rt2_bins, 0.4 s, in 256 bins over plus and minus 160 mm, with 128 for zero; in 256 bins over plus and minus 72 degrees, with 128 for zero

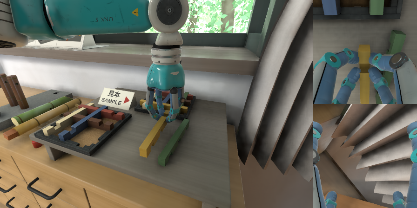R 456 -246 180, 78 18 -59, 20 -98 -4, 126, tips 0 -73 123, 72 0 123, 0 72 123, -72 0 123. L 476 96 132, 1 -1 -100, 64 -76 2, 16, tips 0 14 123, 16 0 123, 0 -16 122, -15 0 122. Base. Camera 167 26 316, 86 26 -44, 29 -96 0

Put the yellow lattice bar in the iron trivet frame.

0 128 128 128 128 128 128 0 128 128 128 128 128 128 128 128 128 128 128 128 128 128 141 128 128 128 252 128 128 128 128 128 128 128 128 128 128 128 128 128 128 128
